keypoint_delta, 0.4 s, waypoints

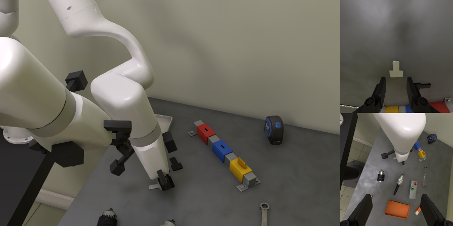R -125 470 485, 26 88 40, 96 -27 -3, 89. L -19 730 668, 27 96 6, -23 0 97, 42. Camera 1528, 0 62 78, 100 1 0

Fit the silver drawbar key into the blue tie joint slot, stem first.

R500500500 L567492516382503472382503472
